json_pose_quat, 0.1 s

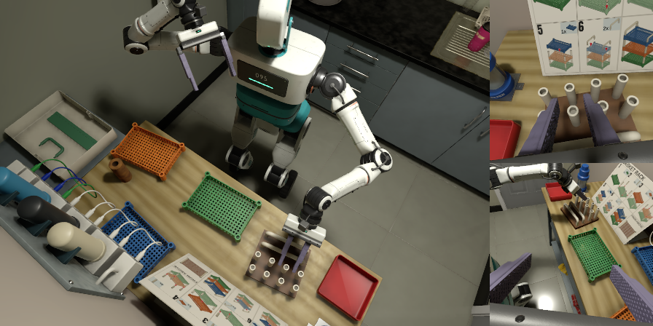R 288 -107 424, 38 59 -71, 84 -54 0, 128. L 642 371 128, 71 4 -71, 5 -100 0, 40. Base. Camera 862 312 1163, -42 -22 -88, -48 88 1
{"right": {"position": [0.288, -0.107, 0.424], "rotation": [0.182, -0.810, -0.444, -0.337], "gripper": 0.128}, "left": {"position": [0.642, 0.371, 0.128], "rotation": [0.011, -0.924, -0.022, -0.382], "gripper": 0.040}, "base": [0.000, 0.000, 0.000]}

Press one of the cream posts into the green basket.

{"right": {"position": [0.289, -0.107, 0.424]}, "left": {"position": [0.648, 0.372, 0.099], "rotation": [0.010, -0.924, -0.022, -0.382]}}
